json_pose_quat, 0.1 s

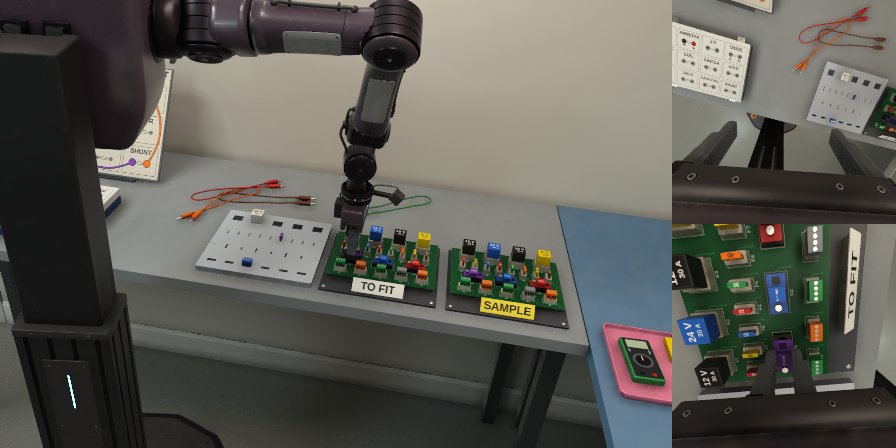R 200 -506 41, -1 0 -100, -98 18 0, 17. L 303 -52 415, 0 0 -100, 0 -100 0, 110. Base. Camera -982 -421 824, 85 -3 -52, 0 -100 6
{"right": {"position": [0.200, -0.506, 0.041], "rotation": [0.003, 0.639, -0.770, -0.001], "gripper": 0.017}, "left": {"position": [0.303, -0.052, 0.415], "rotation": [0.001, -1.000, 0.000, 0.001], "gripper": 0.110}, "base": [0.000, 0.000, 0.000]}

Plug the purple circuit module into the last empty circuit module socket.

{"right": {"position": [0.201, -0.505, 0.035], "rotation": [0.003, 0.639, -0.769, 0.000], "gripper": 0.000}}
